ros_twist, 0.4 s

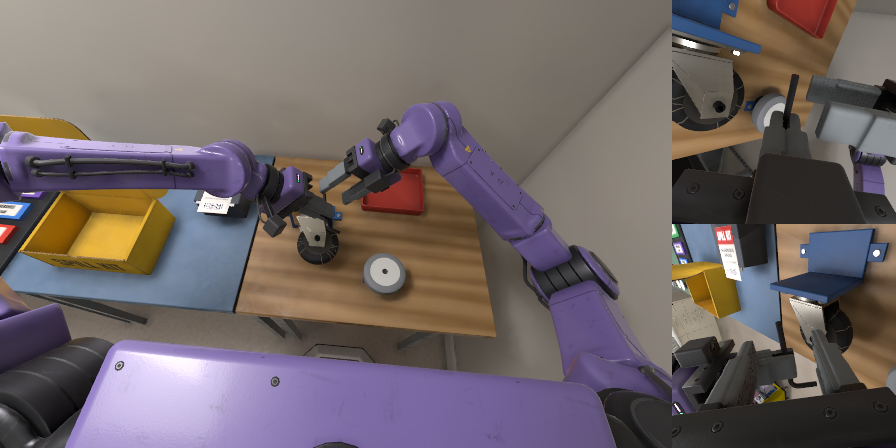R 449 34 207, -12 70 -71, 13 -69 -71, 55. L 411 54 187, 13 -69 -71, 14 -69 71, 5. Base. Head 5 60. Camera 117 7 658, 49 4 -87, 9 -100 0

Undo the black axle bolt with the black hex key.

right_twist: {linear: {x: -0.043, y: -0.145, z: 0.030}, angular: {x: -0.02, y: 0.05, z: -0.01}}
right_gripper: {position: 0.056}
left_twist: {linear: {x: 0.012, y: 0.011, z: -0.020}, angular: {x: 0.47, y: -0.10, z: -0.08}}
left_gripper: {position: 0.000}
cmd_vel: {linear: {x: 0.000, y: 0.000}, angular: {z: 0.000}}
head: {pan: 0.00, tilt: 0.00}
